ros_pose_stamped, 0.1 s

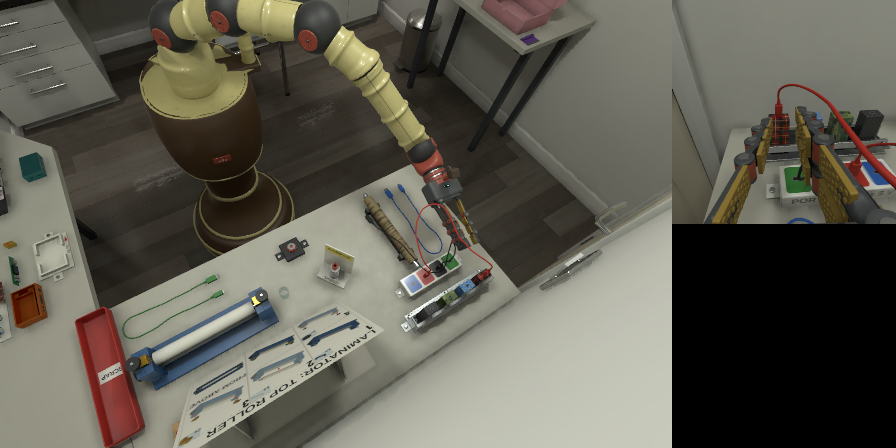R 825 557 956, 97 5 -24, 6 -100 6, 28. Base. Camera 1048 52 1757, -43 21 -88, 37 93 4
pose: {position: {x: 0.8249, y: 0.5571, z: 0.9560}, orientation: {x: 0.786, y: 0.043, z: 0.616, w: 0.003}}
gripper: {position: 0.0279}
base: {forward: 0.0000, left: 0.0000, turn_left: 0.000}

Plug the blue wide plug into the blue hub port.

pose: {position: {x: 0.7875, y: 0.5514, z: 0.9647}, orientation: {x: 0.818, y: 0.022, z: 0.570, w: 0.072}}
